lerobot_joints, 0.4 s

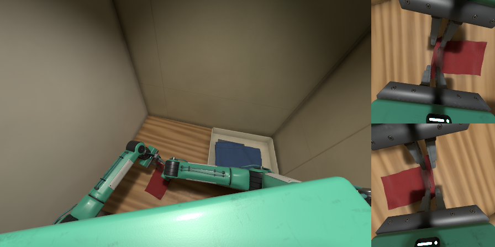R joints 25 15 -76 92 9 -71 21, 440 44 87, 36 14 -92, 78 -60 21, 13. L joints 14 20 -36 87 45 -78 -100, 488 106 89, -5 -38 -92, -78 59 -21, 13. Torso joints 921. Base. Head -9 52. Camera 130 -11 906, 61 -9 -79, -15 -99 0
{"right_j1.pos": 24.9, "right_j2.pos": 14.6, "right_j3.pos": -75.6, "right_j4.pos": 92.4, "right_j5.pos": 9.5, "right_j6.pos": -71.3, "right_j7.pos": 21.0, "right_grip.pos": 12, "left_j1.pos": 14.1, "left_j2.pos": 19.8, "left_j3.pos": -35.9, "left_j4.pos": 87.1, "left_j5.pos": 44.7, "left_j6.pos": -78.1, "left_j7.pos": -99.7, "left_grip.pos": 11, "t1.pos": 921.5, "forward.pos": 0.0, "left.pos": 0.0, "turn_left.pos": 0.0, "pan.pos": -8.6, "tilt.pos": 51.7}

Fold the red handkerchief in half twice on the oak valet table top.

{"right_j1.pos": 22.8, "right_j2.pos": 11.3, "right_j3.pos": -79.9, "right_j4.pos": 94.4, "right_j5.pos": -1.3, "right_j6.pos": -78.3, "right_j7.pos": 25.5, "right_grip.pos": 9, "left_j1.pos": 6.3, "left_j2.pos": 25.5, "left_j3.pos": -33.0, "left_j4.pos": 96.4, "left_j5.pos": 46.8, "left_j6.pos": -71.5, "left_j7.pos": -102.3, "left_grip.pos": 9, "t1.pos": 921.6, "forward.pos": 0.0, "left.pos": 0.0, "turn_left.pos": 0.0, "pan.pos": -8.5, "tilt.pos": 51.8}
